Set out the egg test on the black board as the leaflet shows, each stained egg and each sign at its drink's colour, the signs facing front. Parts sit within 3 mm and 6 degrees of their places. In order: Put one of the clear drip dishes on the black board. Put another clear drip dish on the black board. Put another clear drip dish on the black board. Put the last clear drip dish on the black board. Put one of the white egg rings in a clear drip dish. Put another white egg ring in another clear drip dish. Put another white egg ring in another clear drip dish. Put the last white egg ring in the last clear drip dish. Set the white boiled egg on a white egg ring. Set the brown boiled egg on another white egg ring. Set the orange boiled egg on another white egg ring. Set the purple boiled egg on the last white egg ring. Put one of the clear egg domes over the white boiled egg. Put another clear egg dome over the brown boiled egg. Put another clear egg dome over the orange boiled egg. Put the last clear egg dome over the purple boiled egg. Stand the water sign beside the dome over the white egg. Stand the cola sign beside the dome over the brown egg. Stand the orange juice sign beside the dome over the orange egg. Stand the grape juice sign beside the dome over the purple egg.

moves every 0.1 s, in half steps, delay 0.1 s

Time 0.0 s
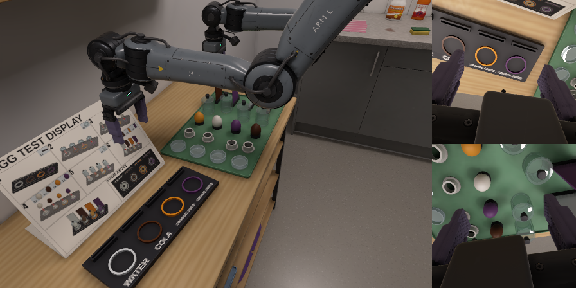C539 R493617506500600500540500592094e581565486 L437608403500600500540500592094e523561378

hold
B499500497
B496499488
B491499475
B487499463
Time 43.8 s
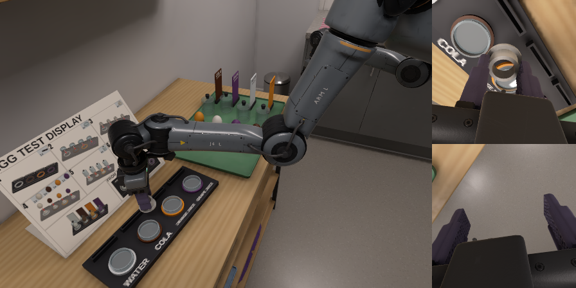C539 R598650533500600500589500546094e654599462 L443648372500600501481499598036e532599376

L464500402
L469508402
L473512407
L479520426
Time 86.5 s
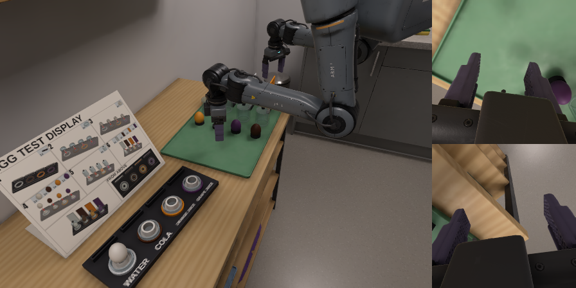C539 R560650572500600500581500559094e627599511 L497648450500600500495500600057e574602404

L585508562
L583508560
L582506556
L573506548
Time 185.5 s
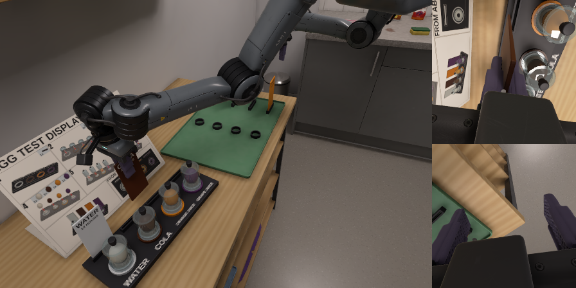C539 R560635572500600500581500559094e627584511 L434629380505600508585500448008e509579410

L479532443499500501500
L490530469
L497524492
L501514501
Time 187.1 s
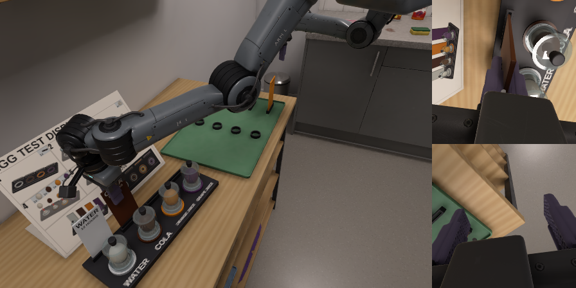C539 R560635572500600500581500559094e627584511 L429636367504600507585500448008e506574396

L504508501
L500504500
L497502500
L496502502
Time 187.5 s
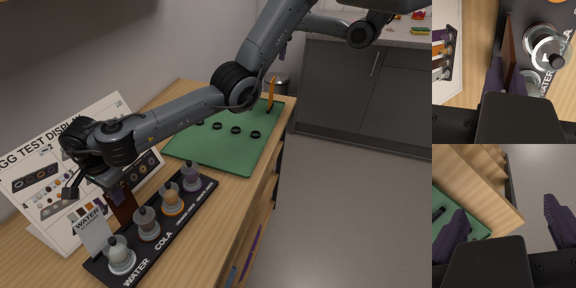C539 R560635572500600500581500559094e627584511 L429638367504600507585500448008e507574396

L497502500
L499502499
L500502497
L500502497499500501500
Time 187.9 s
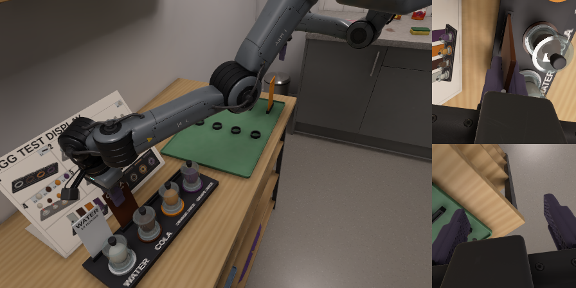C539 R560635572500600500581500559094e627584511 L429638367505600507585500448008e506574395

L503504503494500503500
L505506507489500506500
L503504506
hold
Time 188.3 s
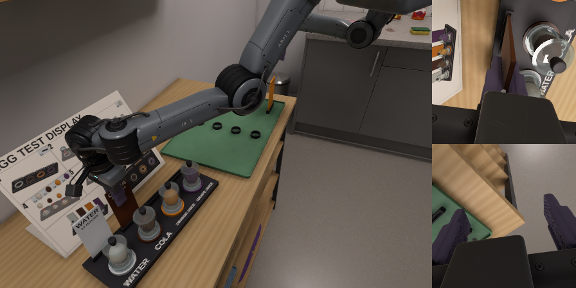C539 R560635572500600500581500559094e627584511 L430639368502600502585500448008e509576396

hold
hold
L502506504497500503500
L503510506494500503500
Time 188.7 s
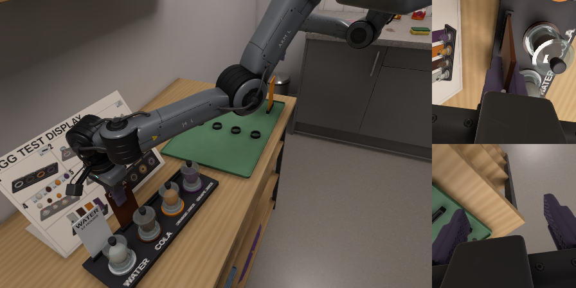C539 R560635572500600500581500559094e627584511 L430639368502600502585500448008e510576396

L502512504497504503500
L499508501499506501510
L499504499500504500507
L500500500500502500500
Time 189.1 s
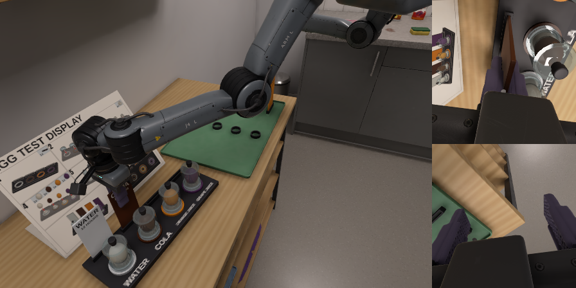C539 R560635572500600500581500559094e627584511 L430641369500600500584500446008e512577395

hold
hold
hold
hold
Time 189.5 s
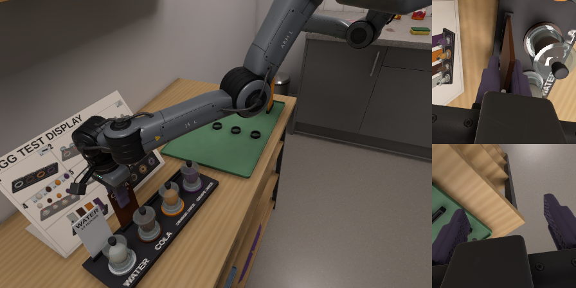C539 R560635572500600500581500559094e627584511 L430641369500600500584500445015e512577395

hold
hold
hold
hold
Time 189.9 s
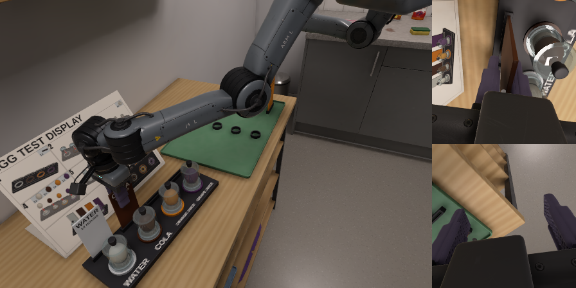C539 R560635572500600500581500559094e627584511 L430641369500600500584500445015e512577395

hold
hold
hold
hold
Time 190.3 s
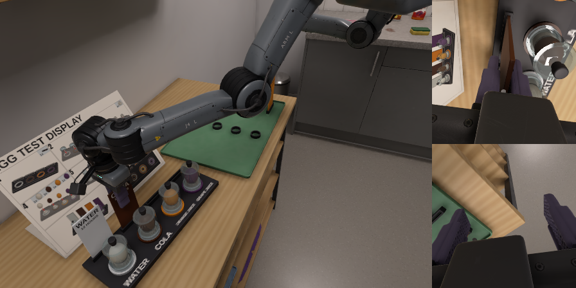C539 R560635572500600500581500559094e627584511 L430641369500600500584500445015e512577395

hold
hold
hold
hold
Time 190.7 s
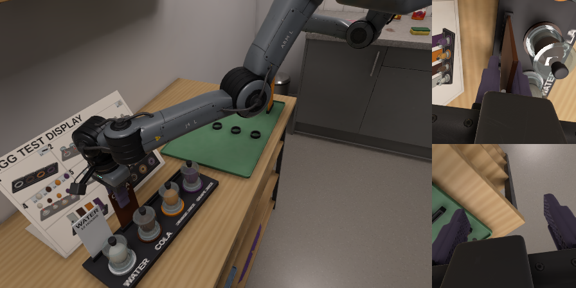C539 R560635572500600500581500559094e627584511 L430641369500600500584500445015e512577395

hold
hold
hold
hold
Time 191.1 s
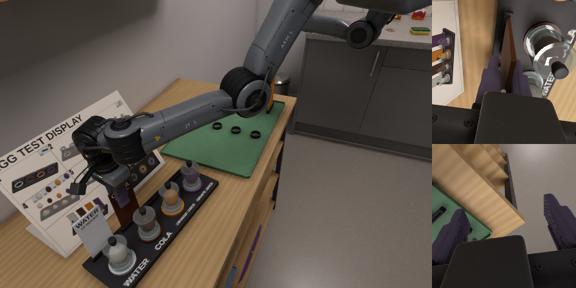C539 R560635572500600500581500559094e627584511 L430641369500600500584500445015e512577395

hold
hold
hold
hold
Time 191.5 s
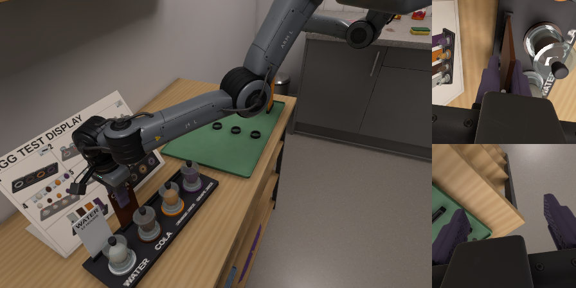C539 R560635572500600500581500559094e627584511 L430641369500600500584500445015e512577395

hold
hold
L500500500500500500486
hold
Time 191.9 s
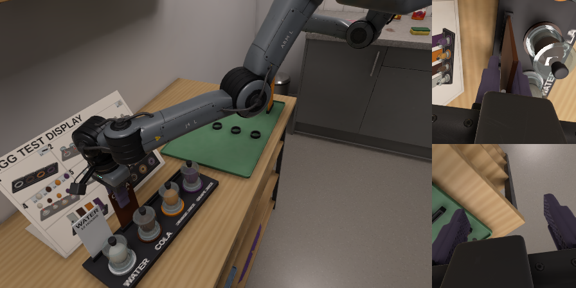C539 R560635572500600500581500559094e627584511 L430641369500600500584500445015e512577395

hold
L501500499500500500510
L501500499500500500506
L500500500
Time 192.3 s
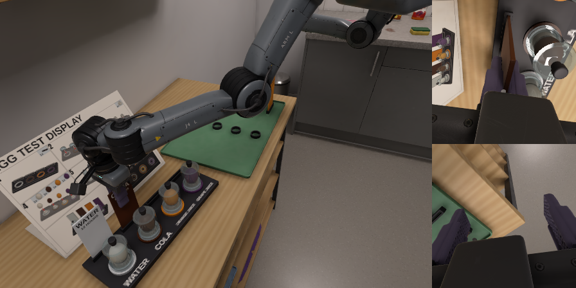C539 R560635572500600500581500559094e627584511 L431641369500600500584500445008e512577395

hold
hold
hold
hold
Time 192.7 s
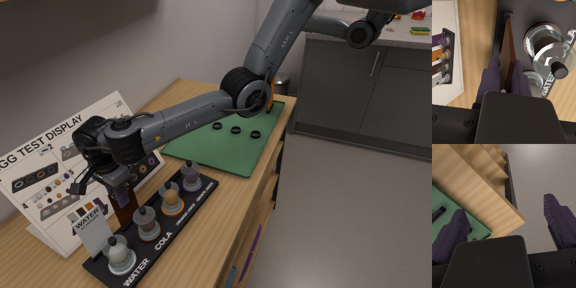C539 R560635572500600500581500559094e627584511 L430641369500600500584500445014e512577395

hold
hold
hold
hold
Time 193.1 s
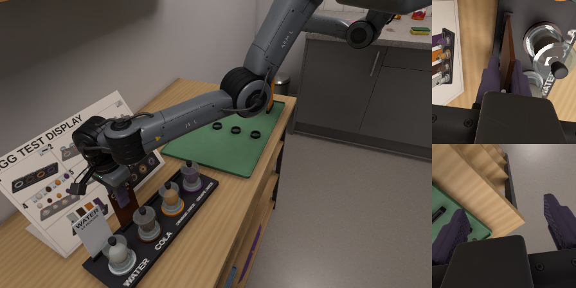C539 R560635572500600500581500559094e627584511 L430641369500600500584500445014e512577395

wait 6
Le505506507
hold
Le508508512
L500498500500500500518
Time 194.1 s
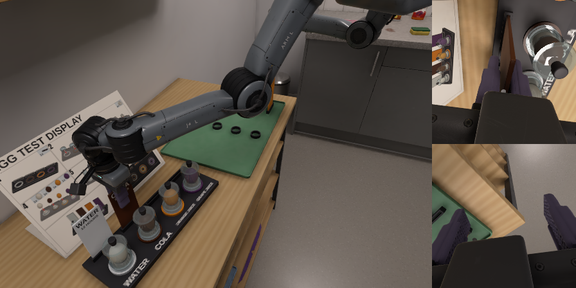C539 R560635572500600500581500559094e627584511 L431641369500600500584500445014e513578396

L501486501
L499466499
L497442500
L500424503
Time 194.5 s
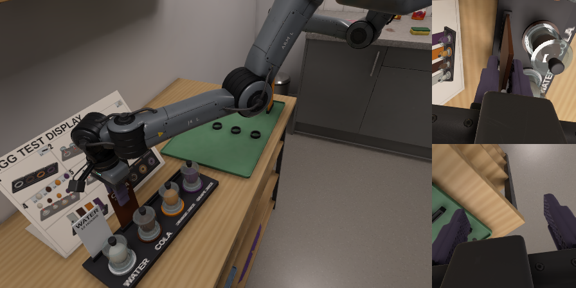C539 R560635572500600500581500559094e627584511 L431638369500600500584500445024e513579399

L503428508
L511442521499500501500e506508535
L523458551499494507500e536524552
L537474583498486514500e562536568
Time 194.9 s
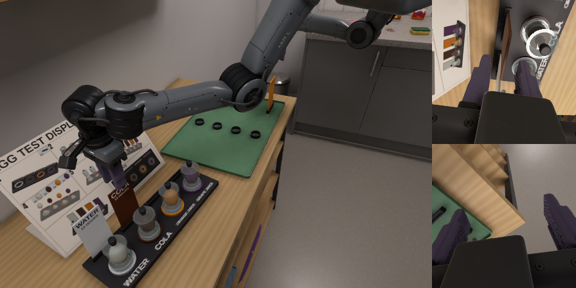C539 R560635572500600500581500559094e627584511 L431622371499600499584501445032e512580405

L547488603497472524500
L550494608500456530500
L551500607507446528500
L551504604515444522500
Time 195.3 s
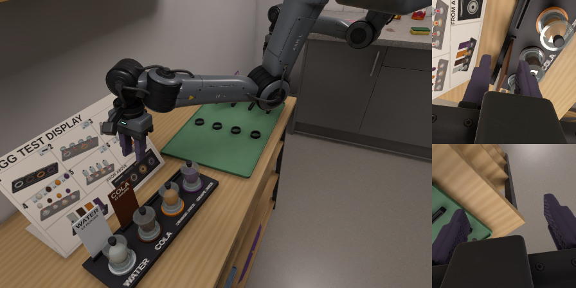C539 R560635572500600500581500559094e627584511 L441618391482598496592515464032e532588419

L552506600520442513500
L552508594524440506500
L552508588526440502500
L552506583525442499500
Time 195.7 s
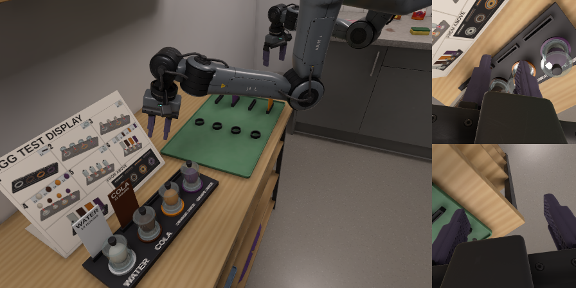C539 R560635572500600500581500559094e627584511 L451619411473596498596527503032e554590421

L551506580524442498500e554494471
L550508579524442498500
L551508574525442496500
L551506574525442493500
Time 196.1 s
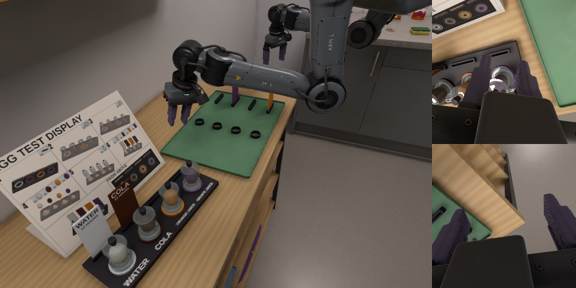C539 R560635572500600500581500559094e627584511 L463620429473596503584522550032e566589414

L551504574525442493500
L551506571524442492500
L552506570524442489500
L552504570525442488500
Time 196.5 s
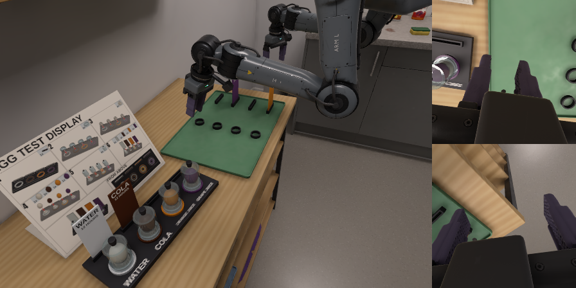C539 R560635572500600500581500559094e627584511 L476622447474596510549504587032e571587405

L554506571523440486500
L557506571522442485500
L560506571522442485500
L561504575521442484500
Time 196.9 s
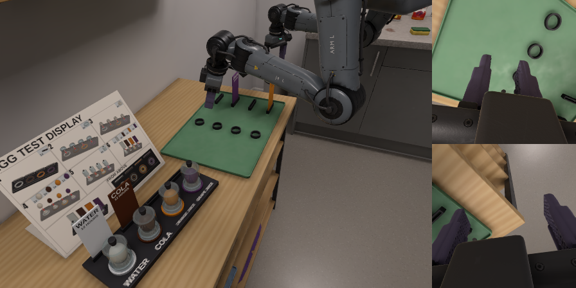C539 R560635572500600500581500559094e627584511 L488623462478596516505485599032e568586397

L563506574520442481500
L565506577519442479500
L571506579517442478500
L576506580516442477500
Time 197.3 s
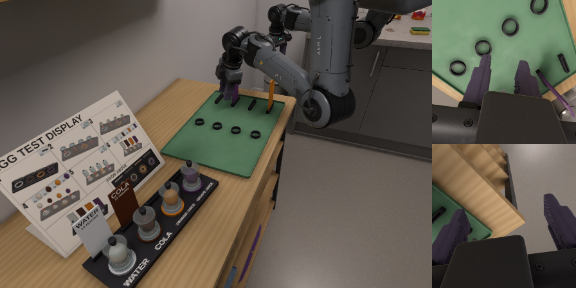C539 R560635572500600500581500559094e627584511 L500624477482596521465474590032e558587393

L584506586512444475500
L591506590506444473500
L593508588495448473500
L597508587483456477500e445504607
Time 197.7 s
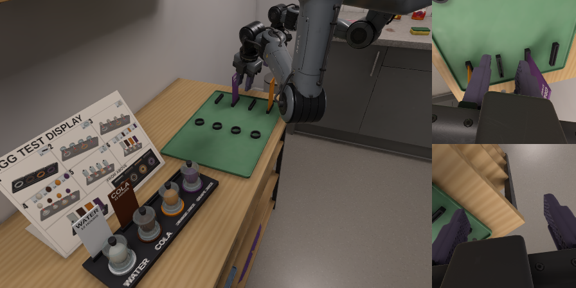C539 R560635572500600500581500559094e627584511 L521626497491597523422478559032e545589401

L594506581477470484500e467498619
L591506573474484490500
L579504562479494494500
L559502549487500496500
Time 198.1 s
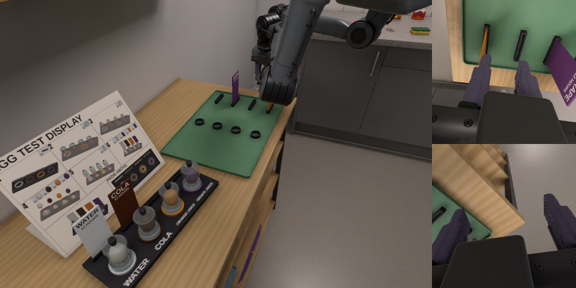C539 R560635572500600500581500559094e627584511 L542628515498600506408496540032e537588426

L538502532
L523502519
L512500508
hold
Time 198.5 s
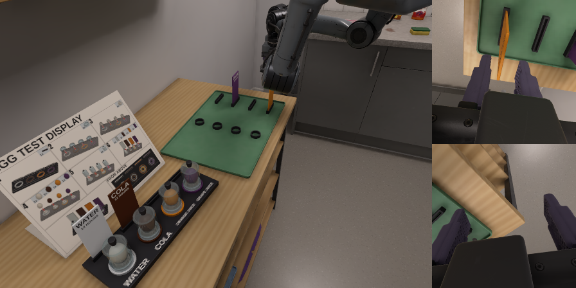C539 R560635572500600500581500559094e627584511 L551629522500600500408500540032e541587437

hold
hold
L499512499
L497524500
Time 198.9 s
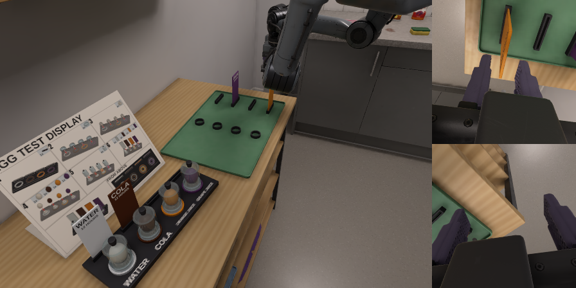C539 R560635572500600500581500559094e627584511 L552628523500600500408500540032e541587438

L500542500
L500556500
L501558499
L500548500
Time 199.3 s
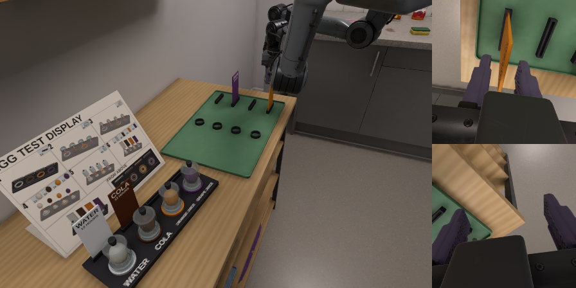C539 R560635572500600500581500559094e627584511 L552639523500600500408500540032e546588436

L500530500
L499516501500500500468
L499508501
L500504500
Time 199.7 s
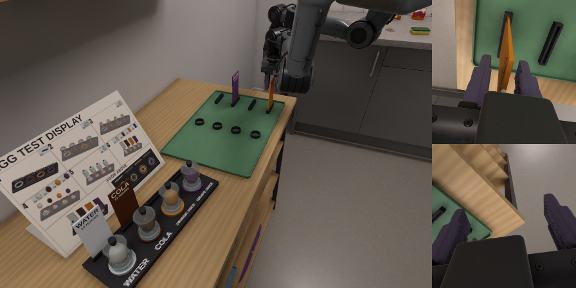C539 R560635572500600500581500559094e627584511 L551645523500600500408500540032e550588436

L501502499
hold
hold
hold
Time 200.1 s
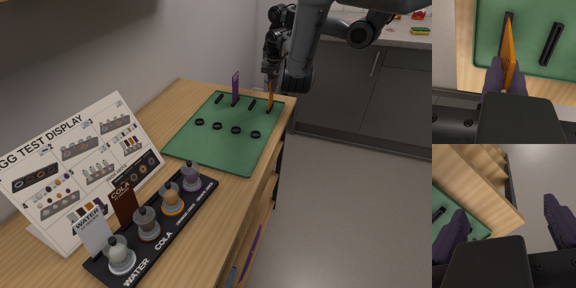C539 R560635572500600500581500559094e627584511 L552645523500600500408500540008e551588436

L500488500
L499474499
L493460493
L485456484
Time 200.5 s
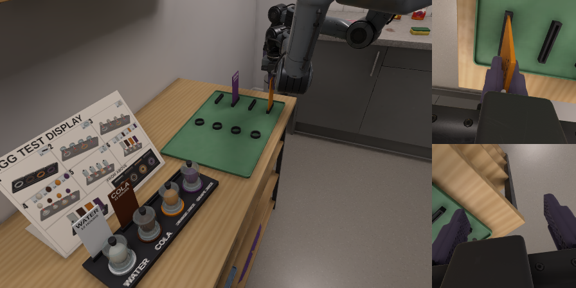C539 R560635572500600500581500559094e627584511 L551641522500600500408500540008e549588436

L467462462
L449472437
L437480421
L433486416497502500500
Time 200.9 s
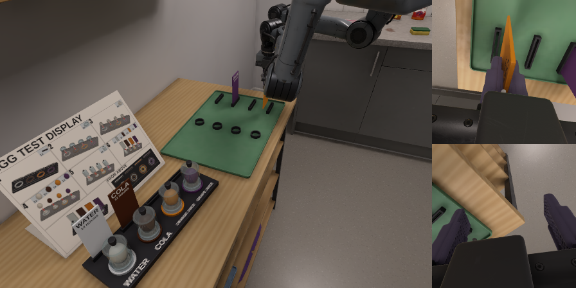C539 R560635572500600500581500559094e627584511 L543634512500600500408500540008e540589428

L431490415
L430492414499502501500
L430494414499504501500
L430496414496504502500
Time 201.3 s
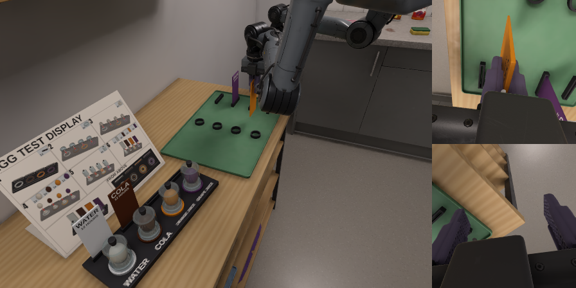C539 R560635572500600500581500559094e627584511 L527631493500600500409500542008e535588410

L430496414
L430496414497504503500
L430496414
L430496414496504502500
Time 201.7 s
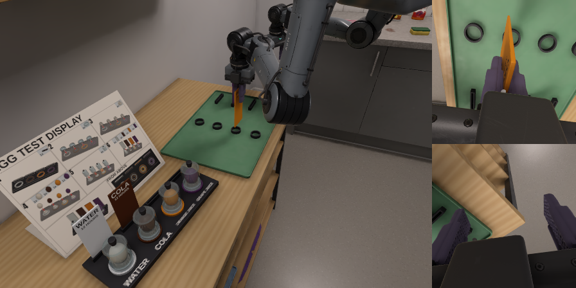C539 R560635572500600500581500559094e627584511 L512630474499600498410500544008e536586395

L431496415496504502500
L430498414496504502500
L430498414
L431496415497504503500
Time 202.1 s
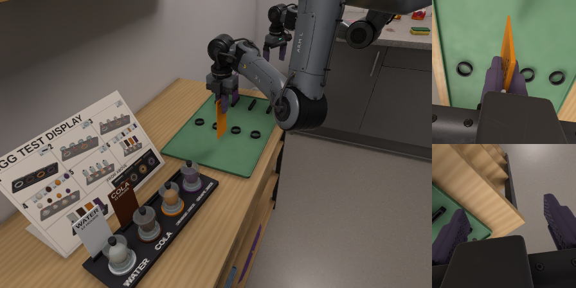C539 R560635572500600500581500559094e627584511 L496629455498600496412500547008e542584386

L431496415497504503500
L430496414496504502500
L430498414
L429498415497502500500
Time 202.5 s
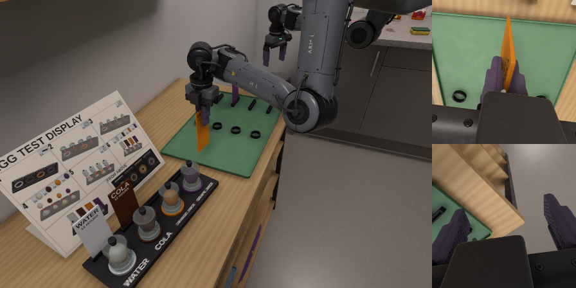C539 R560635572500600500581500559094e627584511 L482628438497600495413500549008e548584386

L430498417497504500500
L429498415
L430502414499502501500
L431506415497502503500
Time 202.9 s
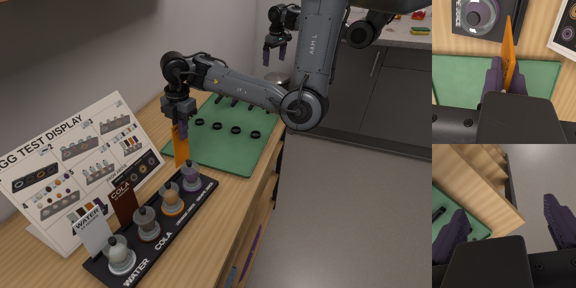C539 R560635572500600500581500559094e627584511 L466627419497600494414500551008e546586391

L433510419
L435516423
L446526437
L461534456
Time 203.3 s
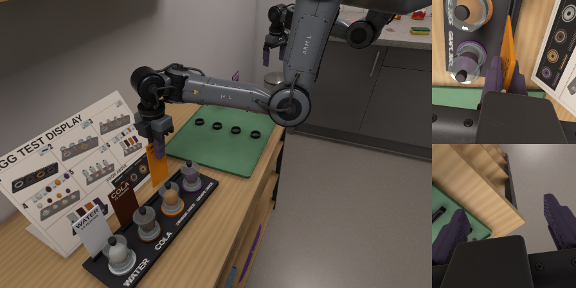C539 R560635572500600500581500559094e627584511 L450630399496600493415500552008e539587398

L481532480
L493526496
L500516503
hold
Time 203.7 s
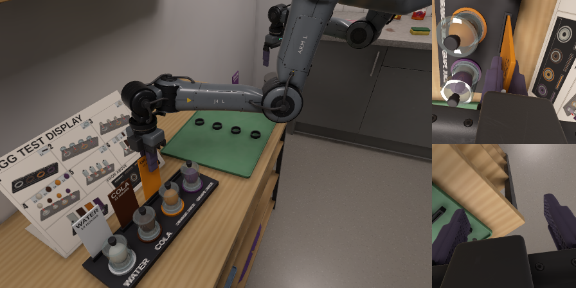C539 R560635572500600500581500559094e627584511 L446636395495600492415500552008e535587403

hold
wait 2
L501504499
L503508497
L501508499
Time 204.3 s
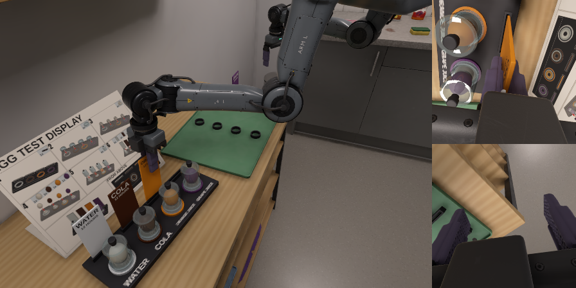C539 R560635572500600500581500559094e627584511 L446637395495600492415500552008e535588404

L499504501
L497502503
L497502503
L499502501
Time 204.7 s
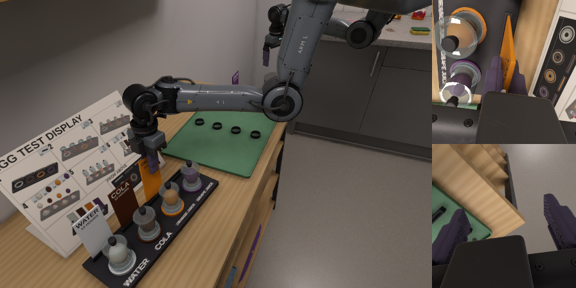C539 R560635572500600500581500559094e627584511 L446638395495600492415500552008e535588404

L501502501
hold
L501502501503500500500
L498504496507500495500
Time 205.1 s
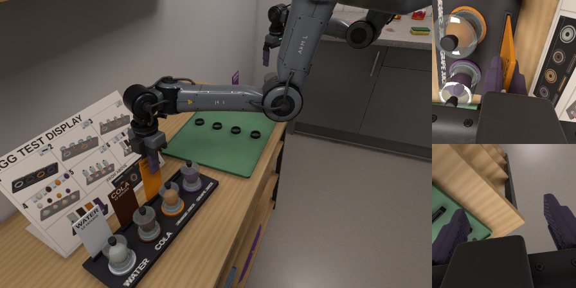C539 R560635572500600500581500559094e627584511 L446638395495600492415500552008e535588405

L495506493511500494500
L496504496
L500502500
hold
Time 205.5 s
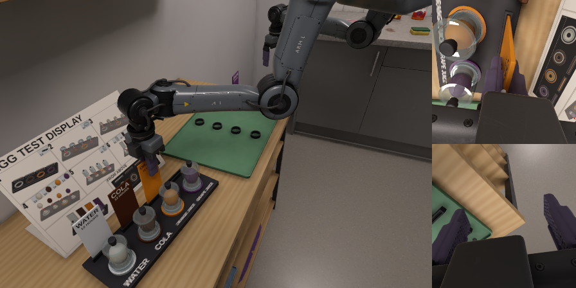C539 R560635572500600500581500559094e627584511 L446639394498600498415500552008e533588407

hold
L497506497503500497500
L497512494506502497500
L496510496504504498500
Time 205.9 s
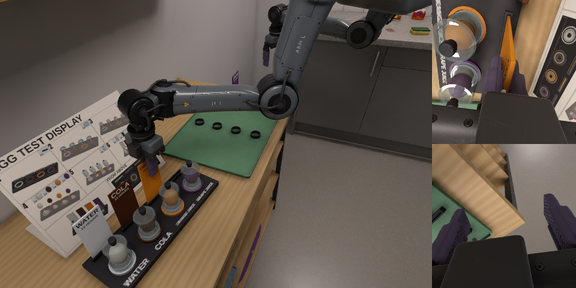C539 R560635572500600500581500559094e627584511 L446640394499600498415500552008e532587408

L499508499501506499510
L500504500500504500507
hold
hold
